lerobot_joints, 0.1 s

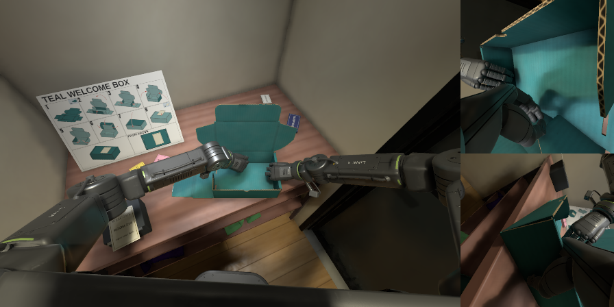R joints 72 42 -123 86 -22 7 49, 499 -150 842, 47 4 -88, -10 100 -1, 3, tips 14 33 103, 19 49 104, 4 49 104, -11 48 102, -23 49 92. L joints 43 22 -73 84 38 -45 -63, 539 9 868, 71 11 -70, 24 89 38, 3, tips 15 -36 99, 17 -49 102, 3 -55 103, -11 -62 102, -23 -64 92. Torso joints 845. Base. Head 3 54. Camera 123 3 1505, 58 3 -81, 5 -100 0
{"right_j1.pos": 72.1, "right_j2.pos": 42.2, "right_j3.pos": -122.9, "right_j4.pos": 86.1, "right_j5.pos": -21.9, "right_j6.pos": 6.7, "right_j7.pos": 48.7, "right_grip.pos": 4, "right_thumb_x.pos": 13.8, "right_thumb_y.pos": 33.0, "right_thumb_z.pos": 103.1, "right_index_x.pos": 18.6, "right_index_y.pos": 48.6, "right_index_z.pos": 104.1, "right_middle_x.pos": 4.1, "right_middle_y.pos": 48.9, "right_middle_z.pos": 104.0, "right_ring_x.pos": -11.1, "right_ring_y.pos": 48.4, "right_ring_z.pos": 102.1, "right_little_x.pos": -22.7, "right_little_y.pos": 48.6, "right_little_z.pos": 91.6, "left_j1.pos": 43.1, "left_j2.pos": 22.5, "left_j3.pos": -73.4, "left_j4.pos": 84.1, "left_j5.pos": 38.0, "left_j6.pos": -45.0, "left_j7.pos": -63.2, "left_grip.pos": 4, "left_thumb_x.pos": 15.0, "left_thumb_y.pos": -35.8, "left_thumb_z.pos": 99.4, "left_index_x.pos": 17.2, "left_index_y.pos": -48.8, "left_index_z.pos": 102.2, "left_middle_x.pos": 3.4, "left_middle_y.pos": -54.8, "left_middle_z.pos": 103.4, "left_ring_x.pos": -10.8, "left_ring_y.pos": -61.8, "left_ring_z.pos": 102.4, "left_little_x.pos": -23.2, "left_little_y.pos": -63.7, "left_little_z.pos": 91.9, "t1.pos": 845.2, "forward.pos": 0.0, "left.pos": 0.0, "turn_left.pos": 0.0, "pan.pos": 2.9, "tilt.pos": 54.4}

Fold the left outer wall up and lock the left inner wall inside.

{"right_j1.pos": 68.2, "right_j2.pos": 42.6, "right_j3.pos": -119.3, "right_j4.pos": 84.9, "right_j5.pos": -23.2, "right_j6.pos": 6.1, "right_j7.pos": 45.9, "right_grip.pos": 0, "right_thumb_x.pos": 19.0, "right_thumb_y.pos": 69.5, "right_thumb_z.pos": 77.2, "right_index_x.pos": 16.7, "right_index_y.pos": 29.1, "right_index_z.pos": 94.3, "right_middle_x.pos": 4.2, "right_middle_y.pos": 40.0, "right_middle_z.pos": 99.5, "right_ring_x.pos": -10.3, "right_ring_y.pos": 42.6, "right_ring_z.pos": 99.5, "right_little_x.pos": -22.6, "right_little_y.pos": 47.9, "right_little_z.pos": 91.5, "left_j1.pos": 43.3, "left_j2.pos": 22.3, "left_j3.pos": -73.4, "left_j4.pos": 83.8, "left_j5.pos": 38.4, "left_j6.pos": -44.9, "left_j7.pos": -63.5, "left_grip.pos": 38, "left_thumb_x.pos": 12.0, "left_thumb_y.pos": -15.8, "left_thumb_z.pos": 104.4, "left_index_x.pos": 17.6, "left_index_y.pos": -61.1, "left_index_z.pos": 105.2, "left_middle_x.pos": 3.1, "left_middle_y.pos": -60.8, "left_middle_z.pos": 105.5, "left_ring_x.pos": -10.8, "left_ring_y.pos": -61.6, "left_ring_z.pos": 102.3, "left_little_x.pos": -23.2, "left_little_y.pos": -63.6, "left_little_z.pos": 92.1, "t1.pos": 844.3, "forward.pos": 0.0, "left.pos": -0.1, "turn_left.pos": 0.0, "pan.pos": 2.8, "tilt.pos": 54.4}
